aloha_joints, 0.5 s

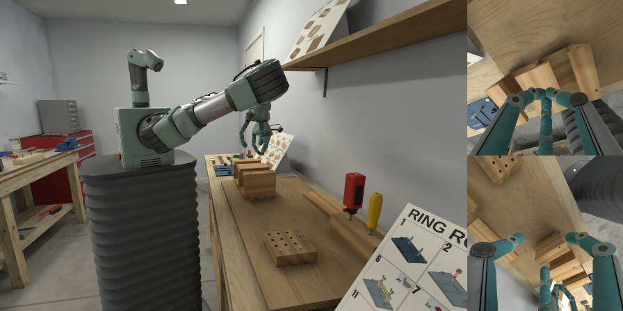R joints 127 51 -104 116 -100 114 110, 402 -246 308, 0 1 -100, -11 99 1, 75, tips 0 -45 147, 40 22 147, -40 22 147. L joints 106 -3 -102 58 -103 105 -77, 564 -64 222, 1 0 -100, -24 -97 0, 0, tips 0 9 146, 5 -4 146, -8 -2 146. Torso joints 405. Base. Camera -116 -954 462, 49 84 -22, 86 -50 -1
[1.849, -0.060, -1.783, 1.019, -1.802, 1.833, -1.346, 0.00, 0.000, 0.009, 0.146, 0.005, -0.004, 0.146, -0.008, -0.002, 0.146, 2.217, 0.884, -1.819, 2.024, -1.749, 1.985, 1.914, 0.53, 0.000, -0.045, 0.147, 0.040, 0.022, 0.147, -0.040, 0.022, 0.147, 0.405, 0.000, 0.000, 0.000]

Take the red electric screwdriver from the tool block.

[1.849, -0.059, -1.783, 1.020, -1.802, 1.833, -1.346, 0.00, 0.000, 0.005, 0.144, 0.001, 0.000, 0.144, -0.003, -0.001, 0.144, 2.281, 1.006, -2.034, 1.707, -1.883, 2.052, 1.076, 0.53, 0.000, -0.045, 0.146, 0.040, 0.022, 0.147, -0.040, 0.022, 0.147, 0.405, 0.000, 0.000, 0.000]
